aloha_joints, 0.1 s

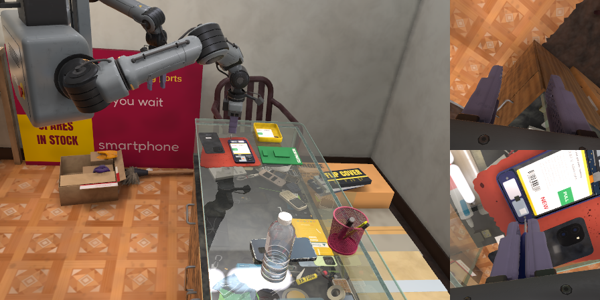R joints 113 14 -132 76 -60 30 8, 593 -159 1024, 0 0 -100, -60 -80 0, 9. L joints 122 41 -127 109 -69 18 63, 474 252 1061, 0 -1 -100, 100 0 0, 50. Torso joints 459. Base. Camera -258 -1244 1723, 52 69 -50, 82 -56 9
[2.133, 0.724, -2.209, 1.901, -1.202, 0.314, 1.104, 0.53, 1.964, 0.249, -2.306, 1.323, -1.040, 0.517, 0.138, 0.10, 0.459, 0.000, 0.000, 0.000]

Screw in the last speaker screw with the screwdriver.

[2.131, 0.724, -2.210, 1.901, -1.200, 0.312, 1.104, 0.53, 1.953, 0.251, -2.290, 1.317, -1.054, 0.507, -0.385, 0.00, 0.460, 0.000, 0.000, 0.000]
